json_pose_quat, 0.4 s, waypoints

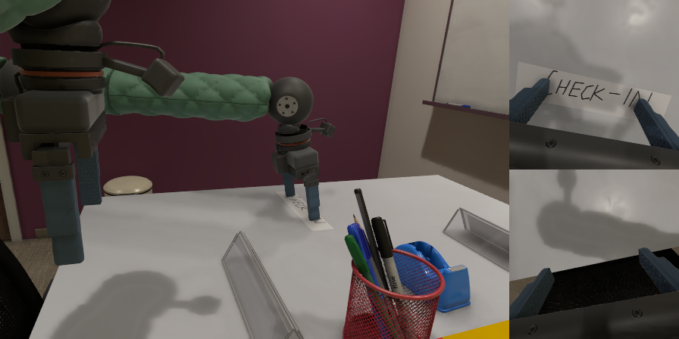R 768 -164 143, 0 0 -100, 0 -100 0, 110. L 1125 111 15, 20 0 -98, 1 -100 0, 110. Camera 837 -503 295, 27 91 -31, 96 -28 4
{"right": {"position": [0.768, -0.164, 0.143], "rotation": [0.001, 1.000, 0.000, -0.001], "gripper": 0.110}, "left": {"position": [1.125, 0.111, 0.015], "rotation": [0.001, -0.995, -0.005, -0.099], "gripper": 0.110}}

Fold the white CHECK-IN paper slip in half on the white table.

{"right": {"position": [0.769, -0.165, 0.143], "rotation": [0.000, 1.000, 0.000, -0.001]}, "left": {"position": [1.087, 0.112, 0.009], "rotation": [0.000, -1.000, -0.005, -0.011], "gripper": 0.097}}
